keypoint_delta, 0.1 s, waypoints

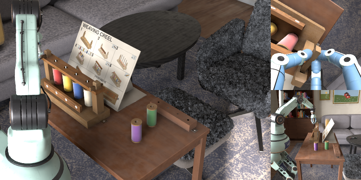R -472 1042 1742, 5 100 3, -68 1 73, 9, tips 0 -16 146, 10 6 145, -9 5 144. Base. Camera 1229, 0 58 82, 100 0 0

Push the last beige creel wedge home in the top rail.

R510501509490500504502500491t500509496i499494498m500494498 B500500500
